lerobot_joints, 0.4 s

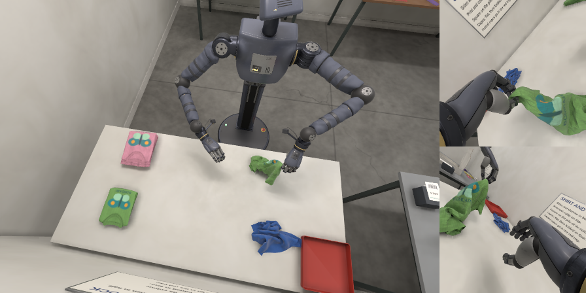R joints 21 47 -38 96 99 -24 -54, 560 -162 191, 36 41 -83, 55 63 55, 46, tips 15 16 124, 21 77 125, 4 78 125, -13 78 122, -27 81 109. L joints 89 53 -108 105 48 -38 54, 590 199 253, 11 -4 -99, -93 35 -12, 2, tips 16 -40 123, 21 -58 125, 5 -57 124, -13 -53 122, -27 -55 109. Torso joints 825. Base. Camera 1002 -98 1298, -41 -6 -91, -16 99 1
{"right_j1.pos": 20.6, "right_j2.pos": 47.0, "right_j3.pos": -37.9, "right_j4.pos": 96.0, "right_j5.pos": 98.7, "right_j6.pos": -24.1, "right_j7.pos": -53.6, "right_grip.pos": 48, "right_thumb_x.pos": 15.1, "right_thumb_y.pos": 16.1, "right_thumb_z.pos": 124.2, "right_index_x.pos": 20.9, "right_index_y.pos": 77.5, "right_index_z.pos": 125.1, "right_middle_x.pos": 4.2, "right_middle_y.pos": 77.7, "right_middle_z.pos": 125.1, "right_ring_x.pos": -12.7, "right_ring_y.pos": 78.4, "right_ring_z.pos": 121.7, "right_little_x.pos": -27.2, "right_little_y.pos": 80.6, "right_little_z.pos": 109.1, "left_j1.pos": 88.9, "left_j2.pos": 53.3, "left_j3.pos": -108.5, "left_j4.pos": 104.8, "left_j5.pos": 48.0, "left_j6.pos": -38.0, "left_j7.pos": 53.9, "left_grip.pos": 2, "left_thumb_x.pos": 16.1, "left_thumb_y.pos": -40.3, "left_thumb_z.pos": 122.7, "left_index_x.pos": 21.3, "left_index_y.pos": -58.0, "left_index_z.pos": 125.4, "left_middle_x.pos": 4.5, "left_middle_y.pos": -57.4, "left_middle_z.pos": 124.2, "left_ring_x.pos": -13.0, "left_ring_y.pos": -53.4, "left_ring_z.pos": 121.6, "left_little_x.pos": -27.4, "left_little_y.pos": -55.3, "left_little_z.pos": 109.4, "t1.pos": 825.4, "forward.pos": 0.0, "left.pos": 0.0, "turn_left.pos": 0.0}

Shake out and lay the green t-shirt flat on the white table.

{"right_j1.pos": 19.9, "right_j2.pos": 48.9, "right_j3.pos": -34.3, "right_j4.pos": 98.3, "right_j5.pos": 102.2, "right_j6.pos": -25.5, "right_j7.pos": -54.6, "right_grip.pos": 48, "right_thumb_x.pos": 15.2, "right_thumb_y.pos": 16.0, "right_thumb_z.pos": 124.2, "right_index_x.pos": 21.4, "right_index_y.pos": 78.3, "right_index_z.pos": 125.1, "right_middle_x.pos": 4.2, "right_middle_y.pos": 78.2, "right_middle_z.pos": 125.1, "right_ring_x.pos": -12.8, "right_ring_y.pos": 78.6, "right_ring_z.pos": 121.7, "right_little_x.pos": -27.2, "right_little_y.pos": 80.4, "right_little_z.pos": 109.1, "left_j1.pos": 92.9, "left_j2.pos": 54.6, "left_j3.pos": -104.9, "left_j4.pos": 109.5, "left_j5.pos": 49.7, "left_j6.pos": -42.2, "left_j7.pos": 54.4, "left_grip.pos": 0, "left_thumb_x.pos": 16.8, "left_thumb_y.pos": -49.2, "left_thumb_z.pos": 119.5, "left_index_x.pos": 20.3, "left_index_y.pos": -51.5, "left_index_z.pos": 122.7, "left_middle_x.pos": 4.6, "left_middle_y.pos": -55.9, "left_middle_z.pos": 123.5, "left_ring_x.pos": -12.9, "left_ring_y.pos": -54.0, "left_ring_z.pos": 121.5, "left_little_x.pos": -27.0, "left_little_y.pos": -55.9, "left_little_z.pos": 109.4, "t1.pos": 825.5, "forward.pos": 0.0, "left.pos": 0.0, "turn_left.pos": 0.0}
